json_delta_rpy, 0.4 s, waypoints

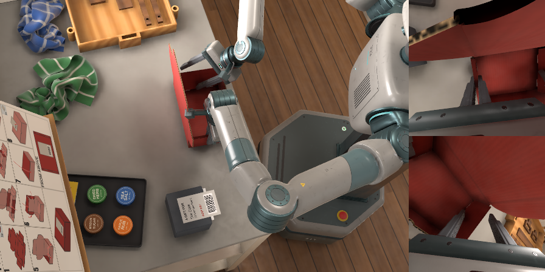R 637 -12 67, 57 -1 -82, 72 -47 51, 72. L 554 187 43, 1 0 -100, 34 -94 0, 9. Base. Camera 672 848 1616, -6 -39 -92, -99 -11 11

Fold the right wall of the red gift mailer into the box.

{"right": {"position": {"x": 1.8, "y": 15.0, "z": -13.0}, "rotation": {"roll": -25.8, "pitch": -2.4, "yaw": 4.1}}, "left": {"position": {"x": -0.4, "y": 2.5, "z": -1.4}, "rotation": {"roll": 0.1, "pitch": 0.6, "yaw": -0.1}, "grip": 0.00}}
